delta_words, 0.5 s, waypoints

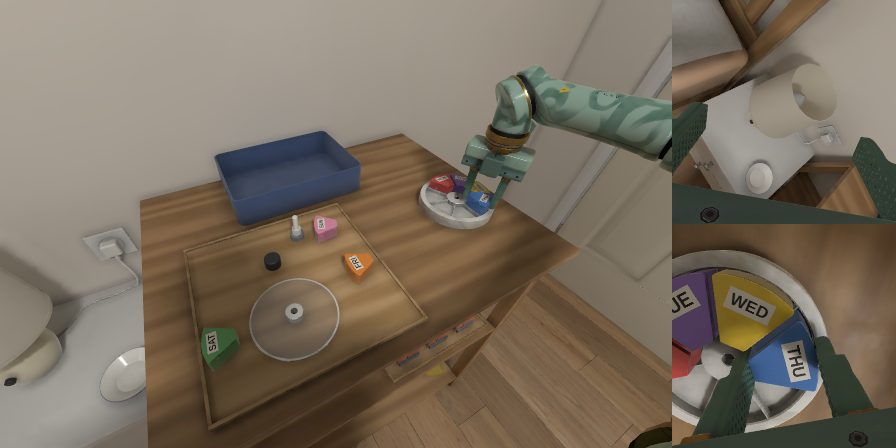R 308 376 487, 1 100 0, 80 0 -60, 45. L -527 56 -41, -55 66 51, 30 -42 86, 110. Base. Head -25 43. Camera 1222, 0 68 73, 100 0 0

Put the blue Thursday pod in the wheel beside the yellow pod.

R down 6 near 1 close 1 L right 0 B500500500 E503500
